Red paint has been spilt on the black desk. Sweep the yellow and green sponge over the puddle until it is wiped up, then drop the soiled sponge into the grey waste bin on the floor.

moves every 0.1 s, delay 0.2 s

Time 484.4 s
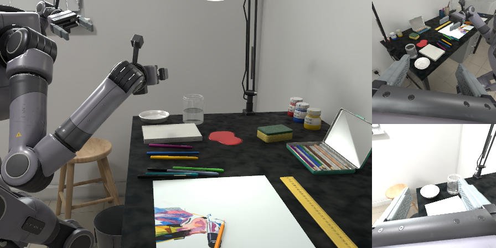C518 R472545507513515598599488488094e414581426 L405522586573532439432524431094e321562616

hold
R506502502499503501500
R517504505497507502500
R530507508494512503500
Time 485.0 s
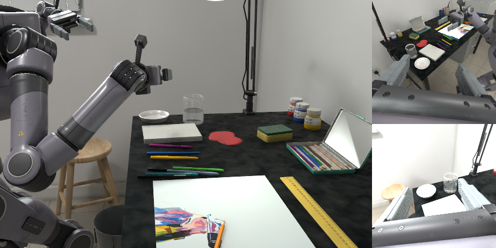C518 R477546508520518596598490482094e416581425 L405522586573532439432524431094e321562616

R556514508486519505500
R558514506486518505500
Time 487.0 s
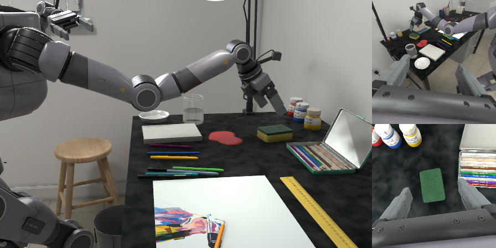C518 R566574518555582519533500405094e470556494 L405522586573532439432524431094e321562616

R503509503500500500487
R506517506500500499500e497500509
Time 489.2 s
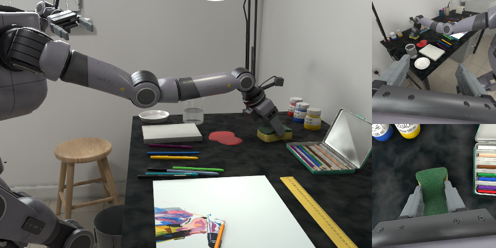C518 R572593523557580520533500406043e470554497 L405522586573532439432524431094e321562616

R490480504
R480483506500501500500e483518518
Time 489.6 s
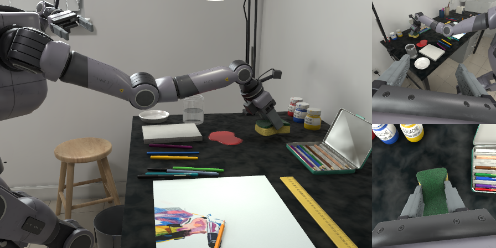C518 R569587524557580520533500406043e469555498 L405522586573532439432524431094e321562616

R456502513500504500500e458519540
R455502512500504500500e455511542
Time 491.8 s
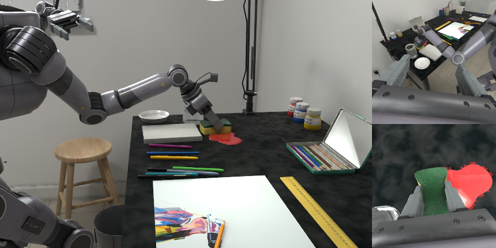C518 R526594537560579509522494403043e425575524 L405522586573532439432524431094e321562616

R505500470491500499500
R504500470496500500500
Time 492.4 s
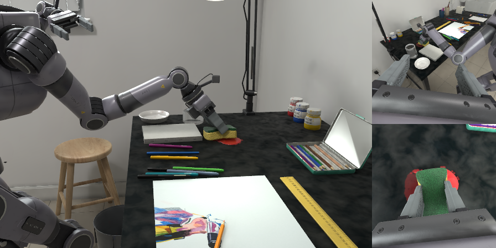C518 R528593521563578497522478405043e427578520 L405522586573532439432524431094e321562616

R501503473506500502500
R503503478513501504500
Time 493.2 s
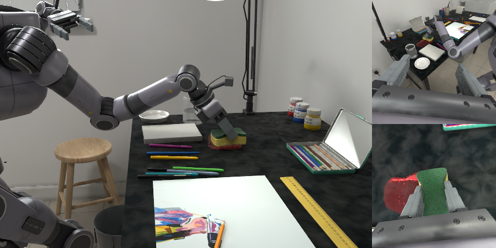C518 R534590503558580513522500402043e438577515 L405522586573532439432524431094e321562616

R503512498
R501506499500500500500
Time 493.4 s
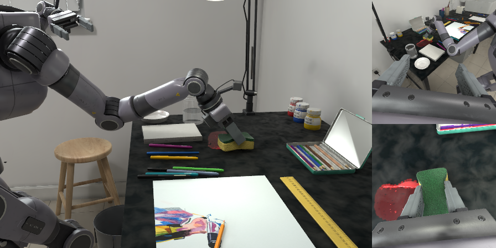C518 R538593500558580513522500403043e442576513 L405522586573532439432524431094e321562616

hold
hold
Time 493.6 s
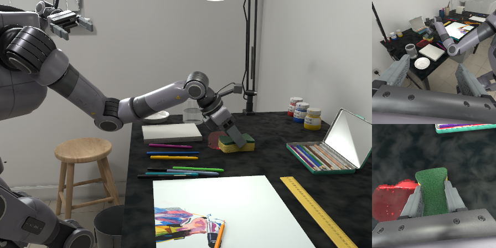C518 R539594500559580513522500402043e442577512 L404522586573532439432524431094e321562616

hold
hold
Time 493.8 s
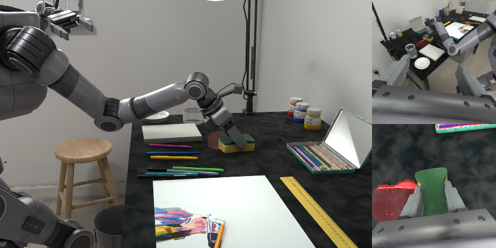C518 R539594500559580514522500403043e442577512 L404522586573532439432524431094e321562616

R500501507507500502500e503499499
R501499515514500504500
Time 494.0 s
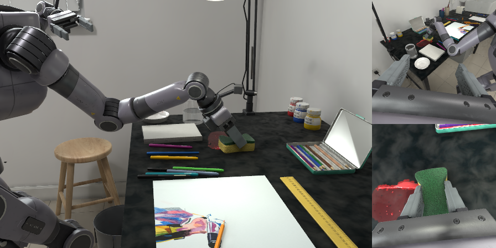C518 R539594500559580514522500403043e442577512 L404522586573532439432524431094e321562616

R501498523516500504500
R499498529513500504500
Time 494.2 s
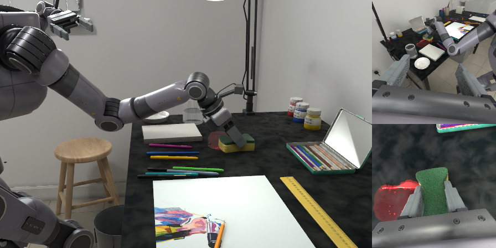C518 R539594502558580518522507403043e442577512 L405522586573532439432524431094e321562616

R498500532508500502500
R498501533
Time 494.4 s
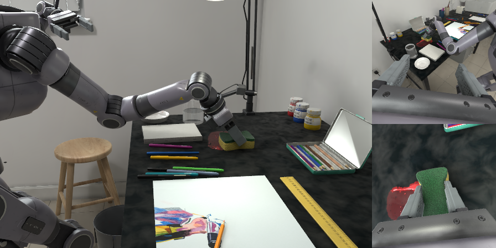C518 R539593506556578527522518404043e444575513 L405522586573532439432524431094e321562616

R498501533
R497501533
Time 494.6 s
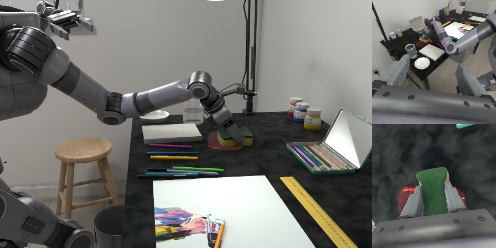C518 R539593513555578530521522405043e443573515 L405522586573532439432524431094e321562616

R496501532
R496501531499500500500
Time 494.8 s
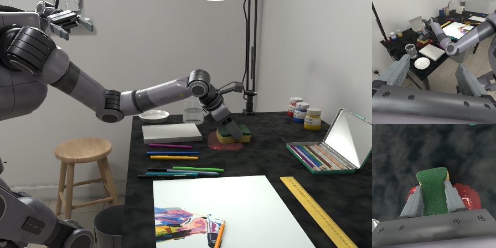C518 R538593520555578530521522405043e441572518 L405522586573532439432524431094e321562616

R496503528493500499500
R496502524487500497500
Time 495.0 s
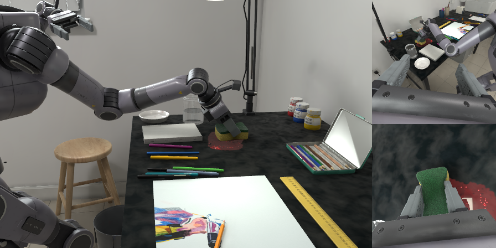C518 R538593526555578530521522405043e440571521 L405522586573532439432524431094e321562616

R497493518486499496500
R498484514487499497500
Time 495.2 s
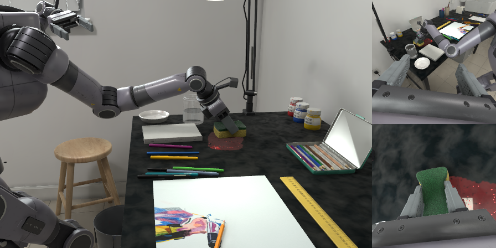C518 R537593532556579525521515404043e438570523 L405522586573532439432524431094e321562616

R497488517492500498500
R495500524
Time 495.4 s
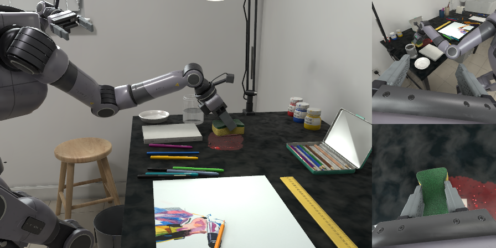C518 R536592535558580517522505403043e436570525 L405522586573532439432524431094e321562616

R496512520
R499516510
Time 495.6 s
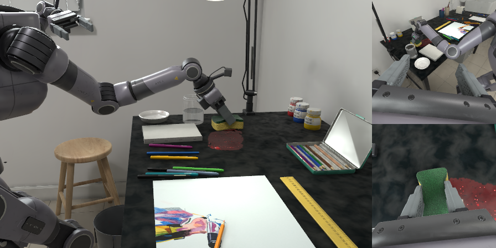C518 R535590539558580513522500403043e435568526 L405522586573532439432524431094e321562616

R500513499
R499506493e500507495
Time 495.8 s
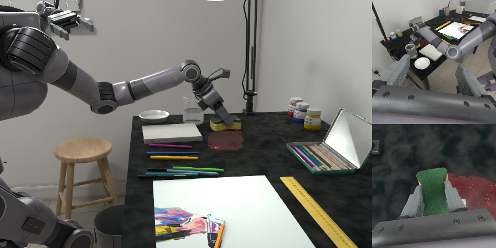C518 R535592543558580513522500403043e434568527 L405522586573532439432524431094e321562616

R496504485497500500500
R493502477495500499500
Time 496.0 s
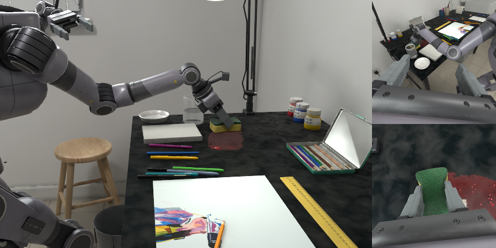C518 R535594543559580513522500402043e433569527 L404522586573532439432524431094e321562616

R490502469496500500500
R491502462
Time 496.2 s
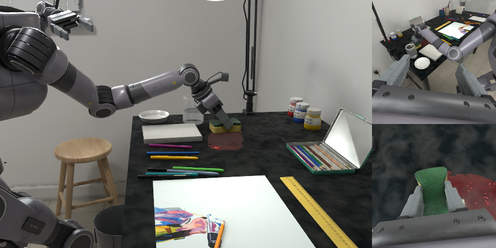C518 R534594540560579512522498403043e433570526 L405522586573532439432524431094e321562616

R493503459
R495502458
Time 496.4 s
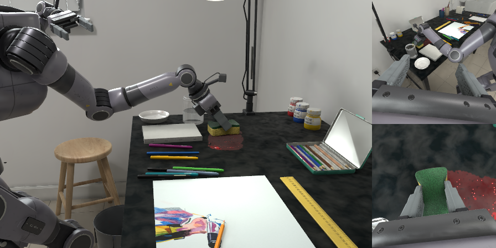C518 R532594533560579510522496403043e431572525 L405522586573532439432524431094e321562616

R498502459
R501502460
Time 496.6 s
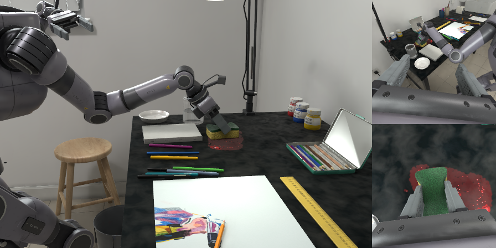C518 R531594525560579510522496403043e430575523 L405522586573532439432524431094e321562616

R503502465e509508485
R503500472
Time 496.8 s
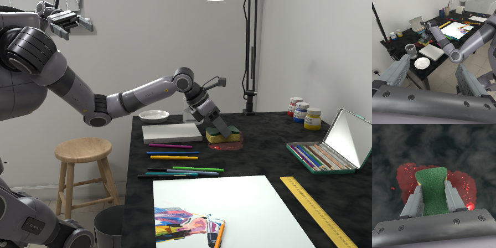C518 R530594517560579510522496403043e430576521 L405522586573532439432524431094e321562616

R502491481502500501500
R501483486504500502500
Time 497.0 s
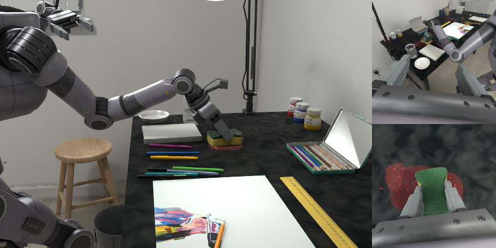C518 R531594510560579510522496403043e432578518 L405522586573532439432524431094e321562616

R501488483504500501500
R501500477
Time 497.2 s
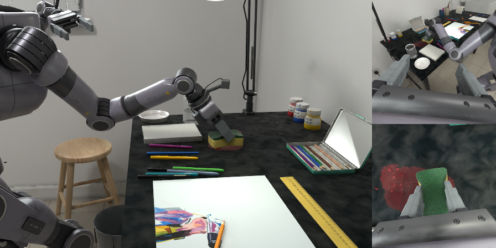C518 R531592507559580512522498403043e434578517 L405522586573532439432524431094e321562616

R501513481
R501516491
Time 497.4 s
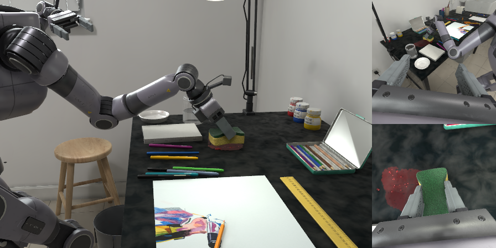C518 R531590503559580514522501403043e437577516 L405522586573532439432524431094e321562616

R500512499
R499506501
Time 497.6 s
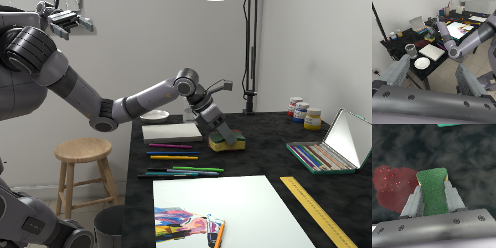C518 R531593500559580514523501403043e437578514 L405522586573532439432524431094e321562616

R499504502
R499503504
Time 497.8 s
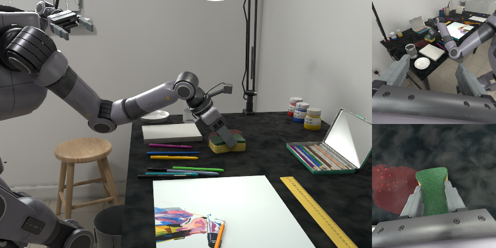C518 R531594500559579514523500403043e437579514 L404522586573532439432524431094e321562616

R499503505
R499503506
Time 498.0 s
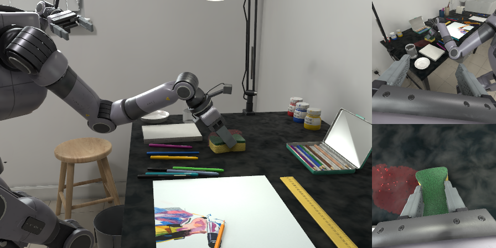C518 R531594500559579514522500403043e436579514 L405522586573532439432524431094e321562616

R499503507500500501500
R499501507
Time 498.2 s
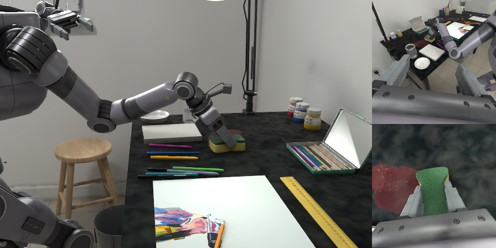C518 R531594501559579514522500402043e436579514 L405522586573532439432524431094e321562616

R499491507
R495477503e505494503
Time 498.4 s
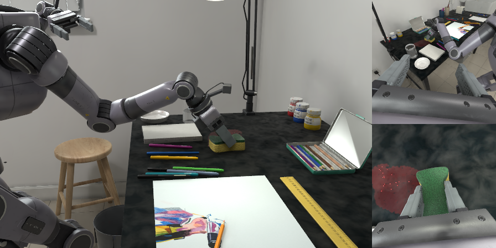C518 R531594502559580513522500402043e436579515 L405522586573532439432524431094e321562616

R479456487e506494503
R463445473e507490507
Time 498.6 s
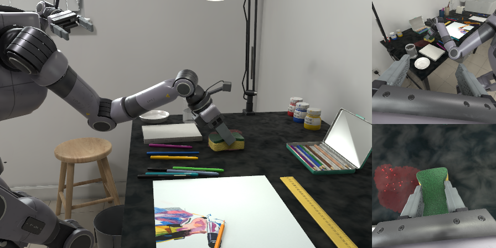C518 R531592503559580514522500403043e436578516 L405522586573532439432524431094e321562616

R470461478e505490508
R487485491
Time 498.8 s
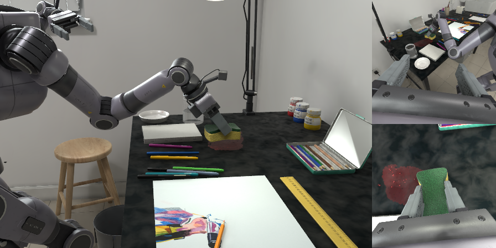C518 R525582499559580513522500402043e437577516 L405522586573532439432524431094e321562616

hold
hold
